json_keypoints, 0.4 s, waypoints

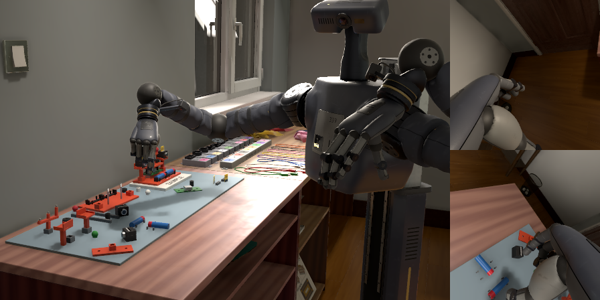R 520 -277 178, 3 0 -100, 31 95 1, 39, tips 15 6 124, 15 78 126, 6 44 75, -10 40 67, -22 39 60. L 334 434 318, 0 0 -100, -100 0 0, 96, tips 15 12 123, 21 -106 124, 4 -106 125, -13 -107 122, -28 -104 102. Base. Camera 862 1185 551, -35 -91 -21, -93 36 2
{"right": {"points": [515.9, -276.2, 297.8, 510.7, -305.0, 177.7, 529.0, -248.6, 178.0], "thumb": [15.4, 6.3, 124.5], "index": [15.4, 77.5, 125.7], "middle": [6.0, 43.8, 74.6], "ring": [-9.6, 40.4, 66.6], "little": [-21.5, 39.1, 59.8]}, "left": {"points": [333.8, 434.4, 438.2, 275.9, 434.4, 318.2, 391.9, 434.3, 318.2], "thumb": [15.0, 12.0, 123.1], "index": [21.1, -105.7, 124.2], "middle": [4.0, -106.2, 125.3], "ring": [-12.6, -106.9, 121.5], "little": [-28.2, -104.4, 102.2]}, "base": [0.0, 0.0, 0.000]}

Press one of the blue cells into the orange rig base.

{"right": {"points": [530.1, -286.7, 233.2, 544.1, -302.8, 113.6, 532.9, -266.0, 113.5], "thumb": [15.4, 22.9, 124.6], "index": [15.5, 66.3, 125.8], "middle": [6.0, 43.8, 74.5], "ring": [-9.6, 40.4, 66.4], "little": [-21.6, 38.6, 60.0]}, "left": {"points": [334.1, 434.6, 438.0, 276.1, 434.6, 318.0, 392.1, 434.6, 318.0]}}
